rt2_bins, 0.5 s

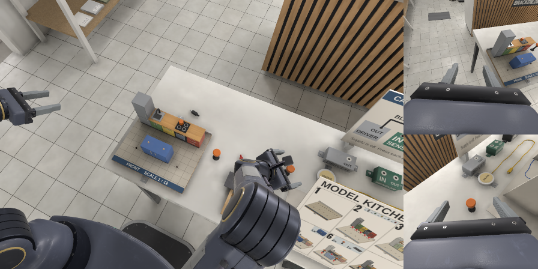R 583 -368 898, 56 -56 -60, -71 -71 0, 106. L 417 397 1030, 77 -28 -57, -34 -94 0, 59. Base. Camera 237 -212 1687, 38 18 -91, 43 -90 0

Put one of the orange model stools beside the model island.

0 137 120 111 128 128 128 148 128 128 128 128 128 128 119 128 128 128
